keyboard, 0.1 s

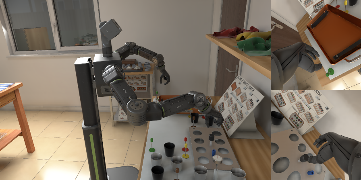R 371 558 923, 6 100 5, 99 -7 11, 40, tips 12 13 105, 20 66 105, 5 65 105, -9 34 55, -18 33 50. L 197 537 1574, -30 95 6, -95 -30 7, 21, tips 13 -22 104, 20 -56 106, 5 -56 105, -8 -33 56, -18 -33 50. Base. Camera 709, -2 35 94, 100 6 0

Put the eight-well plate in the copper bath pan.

R> f2 x1 L> f2
